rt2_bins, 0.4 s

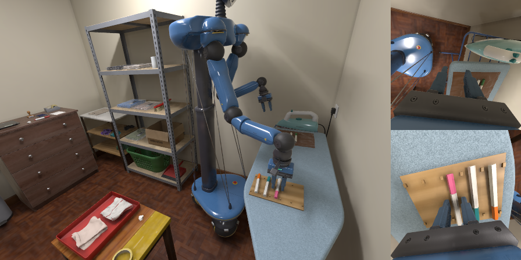R 496 -477 901, 0 0 -100, -100 -2 0, 27. L 306 255 1012, 28 0 -96, 96 0 28, 40. Base. Camera 535 -1164 1476, -50 76 -41, 85 52 -8

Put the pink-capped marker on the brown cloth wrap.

0 128 128 126 129 129 129 181 128 128 128 128 128 128 146 128 128 128
